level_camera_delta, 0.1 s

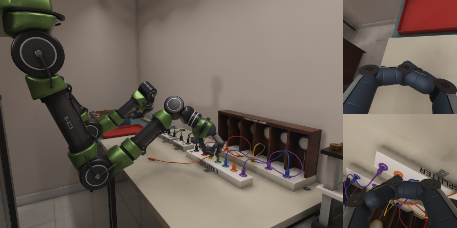R 167 311 810, 46 88 9, -77 35 53, 0, tips 0 -4 143, 12 -22 97, -12 25 147. L -228 270 1306, -69 60 40, 71 44 56, 0, tips 0 11 146, 12 21 97, -12 -25 147. Base. Camera 419, 0 19 98, 100 0 0

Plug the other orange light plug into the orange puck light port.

R476484484470484516500t500500500i500500500m500500500 L558514480505476501500t500500500i500500500m500500499 B500500500
